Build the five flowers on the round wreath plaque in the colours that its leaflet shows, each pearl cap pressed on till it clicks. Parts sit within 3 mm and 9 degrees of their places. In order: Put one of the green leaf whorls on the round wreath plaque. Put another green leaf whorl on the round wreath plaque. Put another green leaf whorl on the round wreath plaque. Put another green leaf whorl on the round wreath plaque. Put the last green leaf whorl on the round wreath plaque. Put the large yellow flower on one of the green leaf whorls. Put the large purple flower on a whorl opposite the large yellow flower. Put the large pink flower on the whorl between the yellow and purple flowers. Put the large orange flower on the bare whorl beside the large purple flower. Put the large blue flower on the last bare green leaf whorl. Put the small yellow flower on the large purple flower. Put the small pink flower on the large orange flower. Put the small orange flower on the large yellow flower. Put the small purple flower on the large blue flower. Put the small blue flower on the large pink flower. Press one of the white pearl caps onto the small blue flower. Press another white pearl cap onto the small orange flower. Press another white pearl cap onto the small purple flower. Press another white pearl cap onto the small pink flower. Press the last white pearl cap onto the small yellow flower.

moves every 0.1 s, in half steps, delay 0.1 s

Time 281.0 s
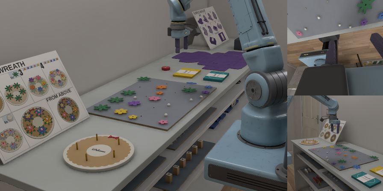C520 R536582622500600500551500586072e574496558

hold
R488504496
R469512491
R444522483
R422530476
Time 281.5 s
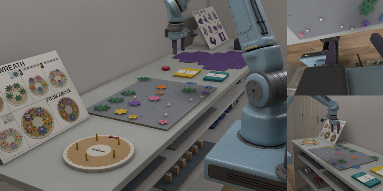C520 R532583620500600500551500586072e572497558

R409536470
R406538470
R406538470500502500500
R404536472
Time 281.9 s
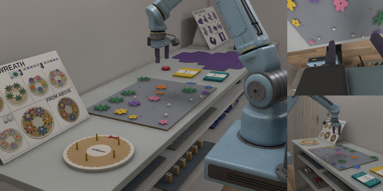C520 R512591614500600500551499586072e562501560

R403538471
R406538470
R406538470
R406536470499502502500
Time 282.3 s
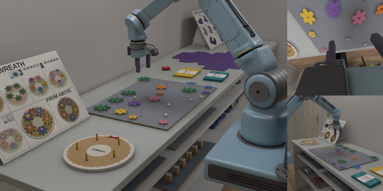C520 R492599608501600500552499586072e549509562

R406538470
R406538470
R407542472
R410546471
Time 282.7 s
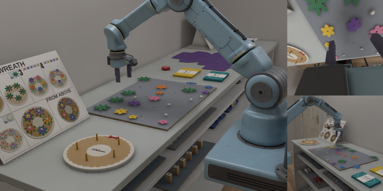C520 R471607602500600500552500585072e535520562

R414554472
R422560476
R441560484
R466552491
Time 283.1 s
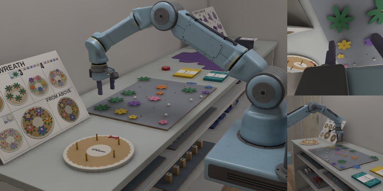C520 R453619596500600500552500585072e521535561

R488532496
R497514497
R500502500500502500500
hold
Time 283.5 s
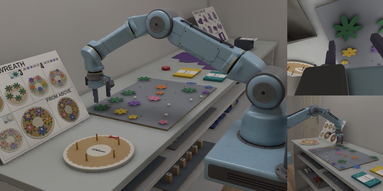C520 R450625596500600500552500585072e517542561

R500500500
R499512502
R496530505
R496540505500502500500
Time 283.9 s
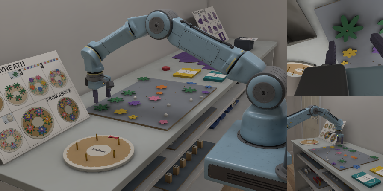C520 R450627596500600500553500585072e516542561

R497536503
R497528500
R500520500
R502510501
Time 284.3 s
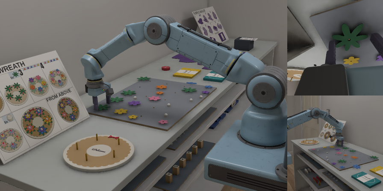C520 R449634596500600500554500584072e515547563

hold
R500502503
R502502501500500500460
R500500500500500500460
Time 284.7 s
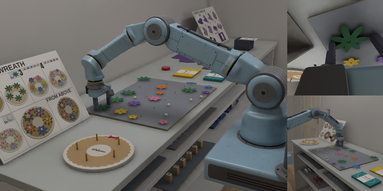C520 R450635597500600500554500584072e514548563

R500498500500500500460
R500500500500500500490
R500500500500500500490
R500500500500500500490
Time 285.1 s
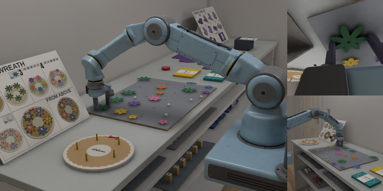C520 R450635597500600500554500584065e514548563

hold
hold
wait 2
R500484500
R500466497
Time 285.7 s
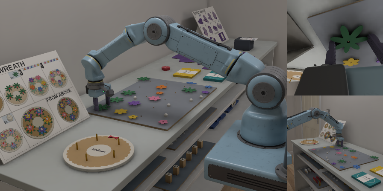C520 R450635597500600500554500584065e515548563

R504440485500498500500
R508424471500496500500
R518430443500492500500
R527454419498490499500
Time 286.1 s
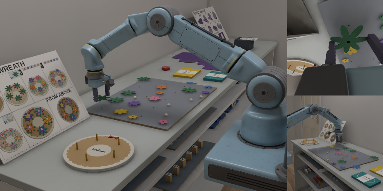C520 R451621592500600500552500585065e517539560

R529478403498488499500
R530492399500488500500
R533500395500486500500
R533500395500486500500
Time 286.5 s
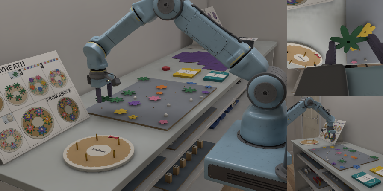C520 R457617571500600500544500590065e523525550

R531500397498486499500
R533500395498486499500
R531500397500486500500
R533498395500486500500
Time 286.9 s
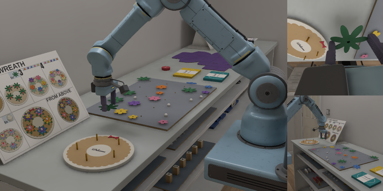C520 R464617549500600499535501594065e526516539

R531498397501486498500
R531500397501486498500
R531500397498488499500
R531500404498490499500
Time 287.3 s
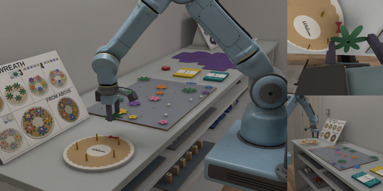C520 R471617526500600500525500597065e530510528

R525500425500492500500
R517500447
R508500473
hold
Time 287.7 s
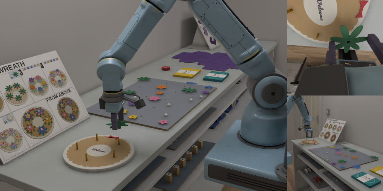C520 R476617511500600500520500598065e532508519

hold
R499500502500498500500
hold
hold
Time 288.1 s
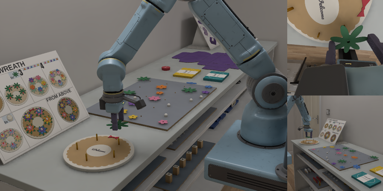C520 R476617511500600500520500598065e532507519

R500520500
R500540500500502500500
R500546500
R500540500
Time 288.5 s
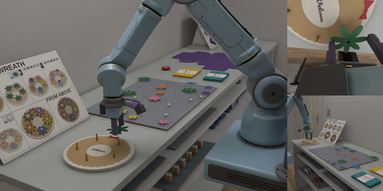C520 R476623511500600500520500598065e529510519

R500530500
R500524500
R501522498
R500526500
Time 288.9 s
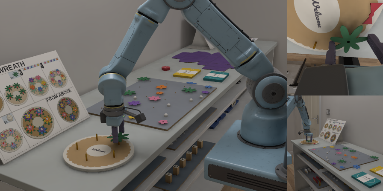C520 R476629511500600500520500598065e525513519

R500526500
R500520500
R500512500
hold
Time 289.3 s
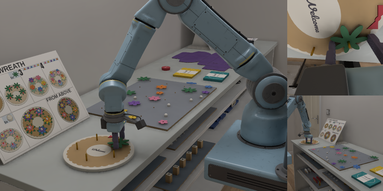C520 R476634511500600500520500598065e522516518

hold
R500500497500500500510
hold
R500500497
hold
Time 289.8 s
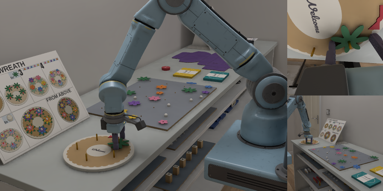C520 R476634511500600500520500598072e522517518

hold
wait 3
R499484502
R498464506
R497448529500502500500
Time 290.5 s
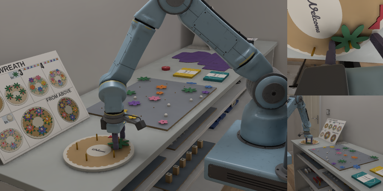C520 R476633511500600500520500598072e523516518

R493446556500504500500
R489462584500506500500
R485480601500508500500e510500562
R484496610500510500500
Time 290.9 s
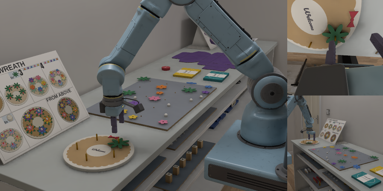C520 R474623522500600500523500597072e528511524

R484500610500510500500
R484500610500512500500
R485500611500512500500
R485502611500512500500
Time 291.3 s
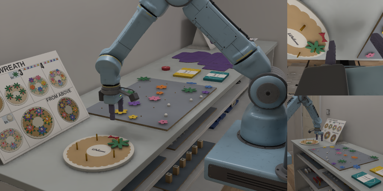C520 R471622545500600500531500595072e528514538

R485500608500512500500
R485500608502514501500
R485500611502514501500
R486500610500512500500
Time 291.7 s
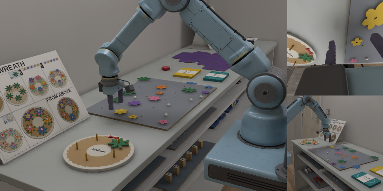C520 R468622569500600500540500592072e527519550

R485502611500510500500
R484502610500510500500
R484504610500512500500
R485508608502510501500
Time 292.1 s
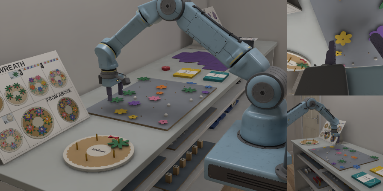C520 R465622593500600500547500588072e526528561

R487514602502508501500
R490520579500506500500
R493524551500504500500
R497514520
